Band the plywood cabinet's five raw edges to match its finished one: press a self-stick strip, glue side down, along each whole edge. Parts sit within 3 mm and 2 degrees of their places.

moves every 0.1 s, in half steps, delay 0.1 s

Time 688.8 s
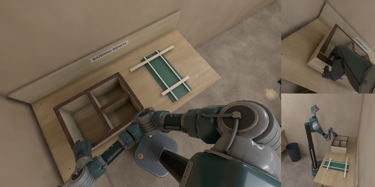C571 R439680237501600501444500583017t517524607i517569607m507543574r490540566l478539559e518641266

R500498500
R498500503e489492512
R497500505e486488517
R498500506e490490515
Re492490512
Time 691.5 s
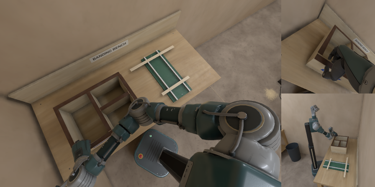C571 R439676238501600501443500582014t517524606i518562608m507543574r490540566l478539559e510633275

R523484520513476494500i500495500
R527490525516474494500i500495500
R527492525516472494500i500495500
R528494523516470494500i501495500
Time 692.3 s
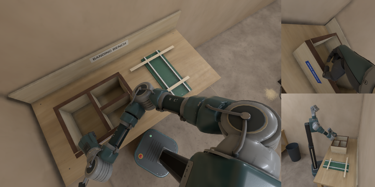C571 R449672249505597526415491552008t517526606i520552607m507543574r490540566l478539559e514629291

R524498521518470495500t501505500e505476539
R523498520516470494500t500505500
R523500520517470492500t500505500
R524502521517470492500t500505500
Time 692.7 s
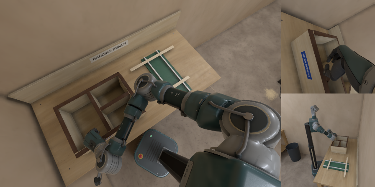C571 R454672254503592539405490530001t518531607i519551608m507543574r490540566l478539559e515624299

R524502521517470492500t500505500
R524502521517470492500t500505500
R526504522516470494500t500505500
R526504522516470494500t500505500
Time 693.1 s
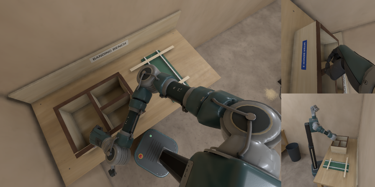C571 R459672259499587550401494509000t518536607i519551608m507543574r490540566l478539559e518620307

R526506522516472494500t500505500e514472533
R524508521513476494500t500501499i500499499
R522514517511480495500t500502498i500497498m500500498r500501498l501500499
R518518512508486496500m500500497r500500497l501500497
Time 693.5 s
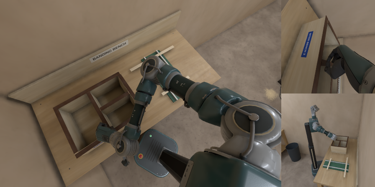C571 R464673266491580559401499486000t517540607i519552608m507543574r490540566l478539559e522615314

R508516506i501497498m500500497
R503514499503498499500m500500497r500500497
R502512497m500500497l500501498
R503514495t501505498i501496499r500501498
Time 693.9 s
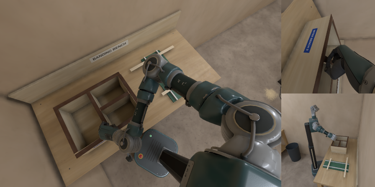C571 R466675267489578561402500481000t517539606i520550607m507544570r490540562l479539557e524614316

Rt501506497i501495498m500500497r500501497l500501498
Rm500500497l500501498
Rm500500497r500501497l501501498
Rm500500497r500501497l500501498
R505516496l500501498
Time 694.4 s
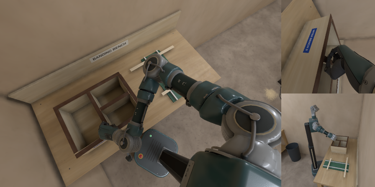C571 R465675268488578561402500481000t518540605i521550606m507544566r490541559l479541553e524614316

R501516506499500497500m500501498r500501498
R494514520499502497500l500500499
R478516543502506497500m500501499r500501499
R463516567504508498500t500503500i499499501e505478518
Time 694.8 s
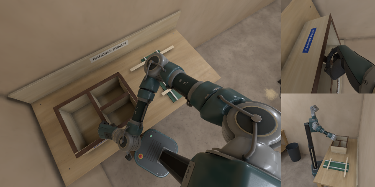C571 R464675269489579560402500481000t518539605i521549606m507545563r490542557l478542551e525613317

R452518579504510498500t500502500i499500501m500500502r500500501l501499501e504474519
R448518585504510498500m500499503r500499503l501499502e506478516
R447518587504510498500m500499503l501499503e506482513
R445520586504510498500m500499503r500499502e501484510
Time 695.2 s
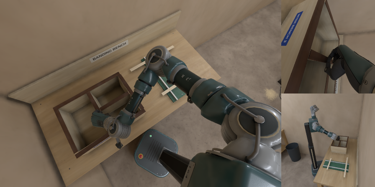C571 R456675282492578561401500487000t517539605i520550605m507544565r490542558l478541552e526608321

R448520585504510498500t500502500r500500501e498488506
R448522585504508498500r500500501e498490503
R452522583504508498500i500501502e494492501
R455522578504508498500i500501502
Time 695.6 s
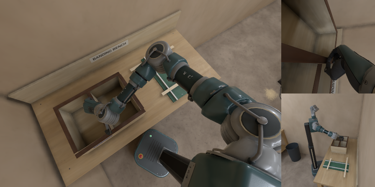C571 R443675301495577563400500493000t517538604i520549605m507543568r490542560l479540554e525604322

R464522565
R474520550504504498500t500502501
R490510529
R506498509
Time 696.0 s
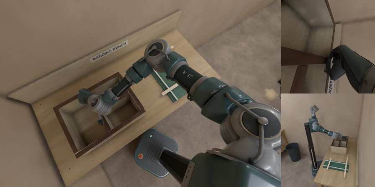C571 R436675312497576564400500495000t517538605i520550605m507543568r490542560l479540554e524602323

R529492486499500497500
R549490458e517496511
R566490436499498502500e519502508
R573492431499496502500e522508507
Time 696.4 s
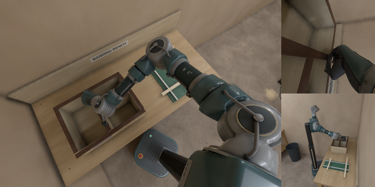C571 R443673307498577564400501495000t517539606i520551607m507543568r490542560l479540554e526601325

R566500436498496499500e519514503
R554506447497498498500e513516499
R535514466e507514497
R517520482i500499499
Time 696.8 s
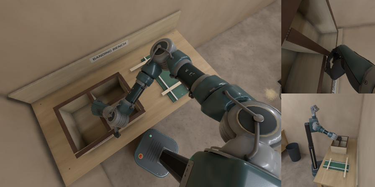C571 R455674296496578562400501492000t517539606i520551607m507543568r490542560l479540554e530604325

R506518492t500502499
R507518493i500499500
Rt501503499i500498500
Rt501505498i501495499m500501499r500500499l500500499
Rm500501498r500501498l500501498
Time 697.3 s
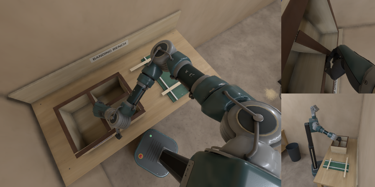C571 R457675294495578562400500493000t517539605i520551606m507543568r490542560l479540554e531606325

R506516494t501506498m500500497r500501497
R509518494i500495499m500500497l500501498
R519518503501500496500m500500497r499501498
R533516515501502496500t501505498m500501498l500500499
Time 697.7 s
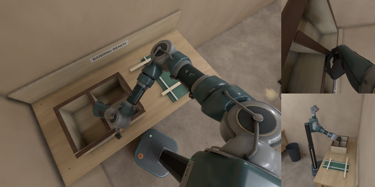C571 R456675294495578562400500493000t517540605i520550606m507544565r490542558l478541553e531605325

R556514535501506496500l500500499
R575514550499510497500r500500499e562488529
R585514559499512497500t501503499i501496499m500500499e571482531
R587514561501512496500t501501500i501498500m500500501r500500501l501500501e577480529
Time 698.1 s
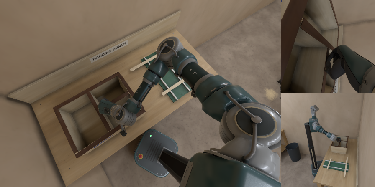C571 R463675298497579562400500495000t517541605i519551606m507545563r490543556l478542551e539604329

R585512557501512496500i500498500m500499503r500499502l501499502e577480525
R579512550501512496500t500501499m500499504r500499503l501499503e572482519
R565512543499510497500t500501499m500499503e559484513
R549508535501508498500t501503498i501496499
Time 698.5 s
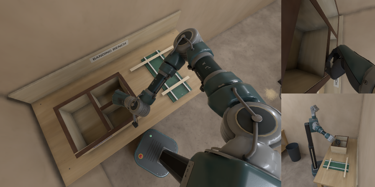C571 R483675311503579561400500505000t517540606i519551606m507544565r490542558l479541553e555599334

R531498530502506497500t501505498i501495499m500501499r500500499l500500499
R513486528502504497500m500501498r500501498l500501498
R490484541503504499500
R475488556503506499500m500500498r500501498l500501498
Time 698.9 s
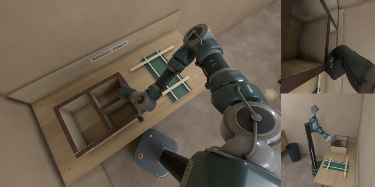C571 R489674318506579561400501509000t517540606i520550607m507545565r490542558l478541553e563596336

R467494572503506499500
R464498579503506499500m500500498
R466502576503504499500r500500499e493486503
R472506563503502499500t501503499i500497499m500501499l500500499e489488502
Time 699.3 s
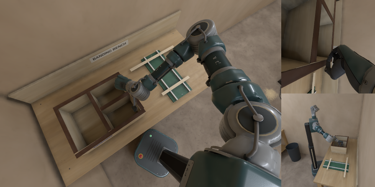C571 R483672333509578562401501513000t517540606i520550607m507545563r490543556l478542551e563593337

R482514538502502501500t501501499i500499499m500500501r500500501l501500501
R492518516m500499503r500499502l501499502
R499516502m500499504r500499503l501499503
R503516499t500502499i500500501r500499503
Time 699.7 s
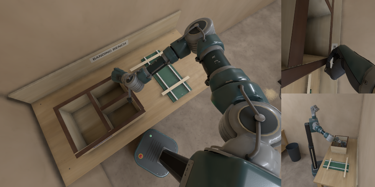C571 R479674343510578562401501515000t517539606i520549606m507545564r490543557l478541552e561592337

Rt500505499i500498500m500500502
Rt501506498i501497499m500500499r500500499
Rm500501498r500501498l500501498
Ri500497499m500500497r500501497
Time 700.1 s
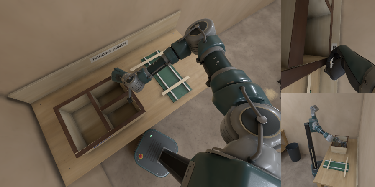C571 R479674343509577563401500515000t517538605i520549606m507544567r490542560l479541554e561592337

R506516492t500507498m500501498
R515516481m500500498l500500499
R527514470498502499500r499501499
R542514448t501505498i501495498
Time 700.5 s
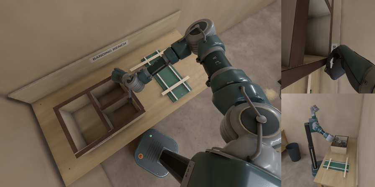C571 R479675342509577563401500515000t517540605i519551606m507545563r490543557l478542552e561592337

R554514430497498498500
R562512418497496498500e517510497
R564512415497496498500e514510497
R561512416
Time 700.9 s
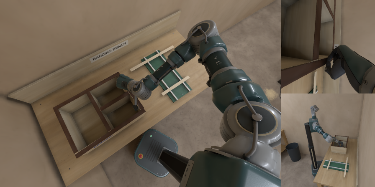C571 R487675330508579561401499514000t517541605i519551606m507545563r489543556l478542551e565593337

R561510416495496497500
R562510414t501501500i500497500
R563510417497496498500i500498500m500500502r500499501l501500501
R559508419497494498500t501501500m500500503r500498502l501499502e499524490
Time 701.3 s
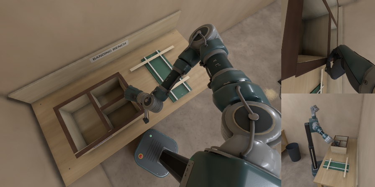C571 R499675314506580560401499512000t517541606i519551607m507545563r489543556l478542551e568597336

R554508426t501502499i501497500m500499504r500498503l501499503e491524492
R543506439499496497500t501505497i501494498m500500502r500500501l500499501e495526489
R534504453499496497500m500500499r500501499l500501499e501522491
R524494471r500501498l500501498
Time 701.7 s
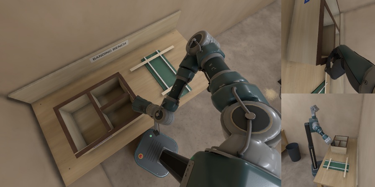C571 R508675299504580559400499508000t517540606i520551607m507544566r490542559l478540554e567602334

R516482479m500501497r500501498
R512486472500496500500
R512498457500494500500l500500499
R509508468r500500499
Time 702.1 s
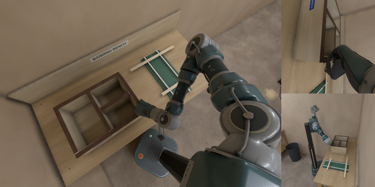C571 R512674294504581559400500506000t517540606i519550607m507545563r490543557l478541552e567604333

R503512485500498500500
R501512496t500502499i500498499
R501510498i500499499m500499502r500500502l501500502
Rt500501499m500499503r500499503l501499503
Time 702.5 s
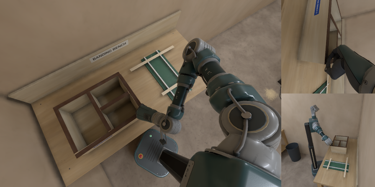C571 R513676290503581559400500504000t517540606i519550607m507545563r490543556l478541551e566608331

Rt501501499m499499504r500499503
Rr500499502l501499502
hold
R499506494t501504498i501497499m500500501
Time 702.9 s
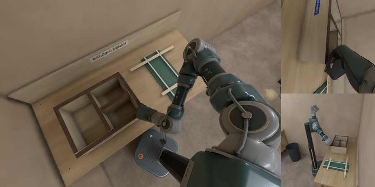C571 R513676290502581559400500504000t517539606i520550606m506544566r490542559l478540554e566608331

R484508484503496499500t501506498i501496499m500500499r500501499l500501499
R464510471503490499500m500501498r500501498l500501498e458518491
R444512458501486498500m500500497r500501497e438522485
R427512447502484497500m500500497l500501498
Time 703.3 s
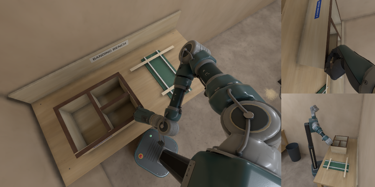C571 R509676287500580560400499501000t517539605i520549606m506544566r490542559l478541553e561610330

R417514440501482498500i500497499m500501498r500501498
R414514438501484498500e424526466
R416514439501486498500t501507498m500501499e420522461
R413514440504486498500e422520458
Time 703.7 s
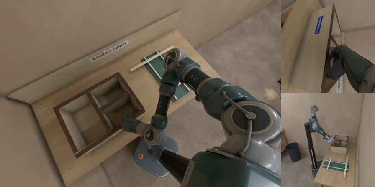C571 R490676274493580560401500488000t517538605i520549606m506545563r490543556l478542551e545616324

R414514438504486498500e426518453
R412514437503488499500e428516450
R414514438503490499500e432514447
R414514438503490499500e436510445
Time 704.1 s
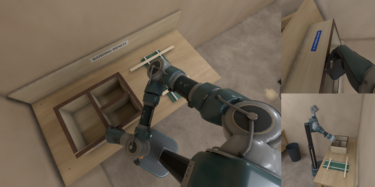C571 R471676262487579560402500479000t517538605i520549606m506545563r490543556l478542551e528619315

R414514438503490499500e438506442
R414516438504492501500
R414516438504492501500
R416516439504494498500
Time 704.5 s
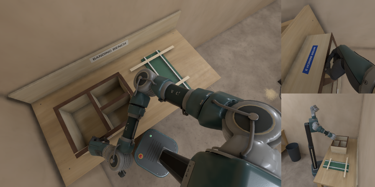C571 R453676249483577561404500474000t517538605i520549606m506545563r490543556l478542551e514620302

R419516441503494499500e451498433
R424516445504494501500
R437516453
R454514465503498499500
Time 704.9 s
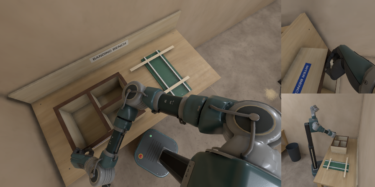C571 R436676237481576562405501470000t517538605i520549606m506545563r490543556l478542551e504620288

R471502478
R483492493
R477494521
R471500541502504501500e497484515
